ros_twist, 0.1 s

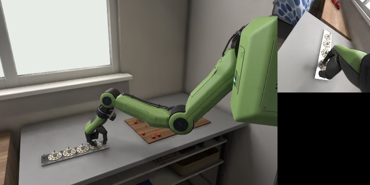R 612 -126 34, -13 -20 -97, 90 38 -20, 15, tips 15 25 124, 15 67 125, 7 44 74, -10 40 66. Base. Camera 220 539 538, 28 -90 -34, -96 -30 -1

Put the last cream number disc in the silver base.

twist: {linear: {x: 0.040, y: 0.014, z: -0.007}, angular: {x: 0.07, y: -0.34, z: -0.13}}
gripper: {position: 0.014}
thumb: {thumb_x: 0.000, thumb_y: 0.000, thumb_z: 0.000}
index: {index_x: 0.001, index_y: 0.013, index_z: 0.006}
middle: {middle_x: 0.000, middle_y: 0.000, middle_z: 0.000}
ring: {ring_x: 0.000, ring_y: 0.000, ring_z: 0.000}
cmd_vel: {linear: {x: 0.000, y: 0.000}, angular: {z: 0.00}}
